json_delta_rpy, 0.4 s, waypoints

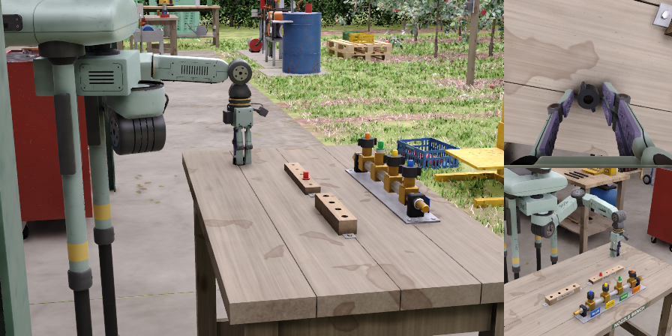R 463 391 25, 0 0 -100, 34 -94 0, 48. Base. Camera 473 -1619 518, 1 97 -26, 100 -1 -1

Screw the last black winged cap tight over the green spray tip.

{"arm": {"position": {"x": 0.0, "y": -0.1, "z": 0.2}, "grip": 0.19}, "base": {"forward": -0.1, "left": 0.1, "turn_left": 0.0}}
